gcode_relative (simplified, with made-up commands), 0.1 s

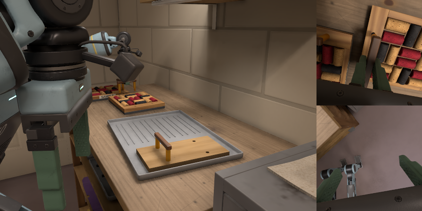R 403 -364 192, 0 0 -100, 0 -100 0, 110. L 382 626 92, 1 0 -100, 43 -90 0, 13. Base. Camera 509 -666 369, 2 95 -30, 100 -3 -2

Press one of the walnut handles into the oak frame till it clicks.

T2 G91 G1 X-0.2 Y-0.3 Z-2.4 A0.0 B0.0 C0.0 S0.3
